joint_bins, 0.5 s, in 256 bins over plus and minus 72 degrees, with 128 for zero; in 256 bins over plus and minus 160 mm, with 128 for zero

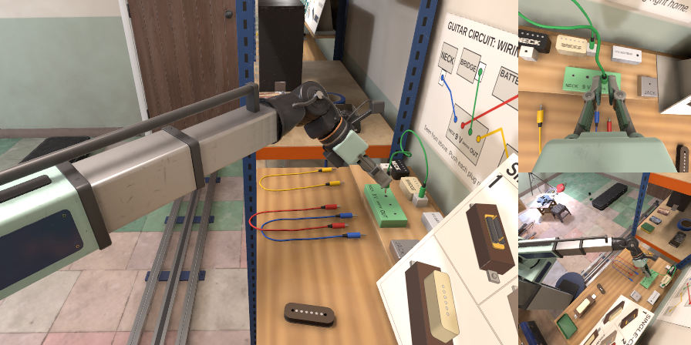R joints 69 92 131 144 -39 -63 41, 239 -830 103, -35 -64 -68, -94 27 22, 11. Torso joints 642. Base. Camera -258 -369 510, 79 -30 -53, -36 -93 -1

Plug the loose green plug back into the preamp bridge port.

130 125 128 128 130 134 136 0 128 128 128 128
